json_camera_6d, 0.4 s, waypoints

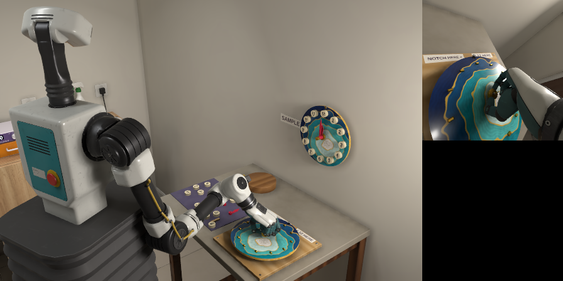R 191 335 1416, 3 91 41, 95 10 -29, 11, tips 17 28 107, 18 63 109, 7 45 63, -10 43 56, -22 42 51. Base. Camera 1729, -4 -91 -41
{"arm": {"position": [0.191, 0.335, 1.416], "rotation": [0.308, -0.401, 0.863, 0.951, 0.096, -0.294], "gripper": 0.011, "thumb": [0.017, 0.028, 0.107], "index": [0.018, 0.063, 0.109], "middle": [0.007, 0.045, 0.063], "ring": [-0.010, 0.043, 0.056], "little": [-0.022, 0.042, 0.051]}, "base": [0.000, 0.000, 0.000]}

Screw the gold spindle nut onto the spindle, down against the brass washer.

{"arm": {"position": [0.187, 0.338, 1.415], "rotation": [0.889, -0.210, 0.407, 0.457, 0.349, -0.818], "gripper": 0.000, "thumb": [0.016, 0.036, 0.102], "index": [0.020, 0.050, 0.102], "middle": [0.007, 0.044, 0.064], "ring": [-0.011, 0.043, 0.056], "little": [-0.022, 0.042, 0.051]}, "base": [0.000, 0.000, 0.000]}
